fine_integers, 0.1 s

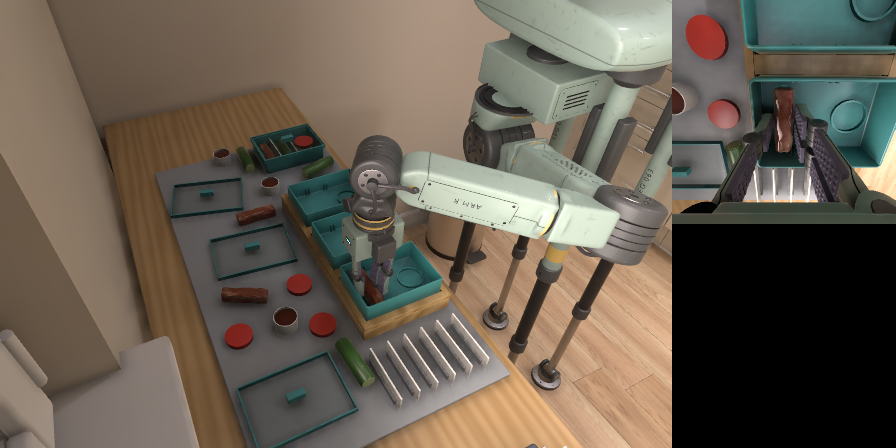R 610 160 68, 0 0 -100, -100 0 0, 26. Base. Camera 897 640 715, -31 -67 -67, -90 43 0
61013,15970,6780,22255,-22164,-9,2635,0,0,0

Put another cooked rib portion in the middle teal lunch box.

60998,15971,6807,22247,-22179,9,3733,2,-1,1
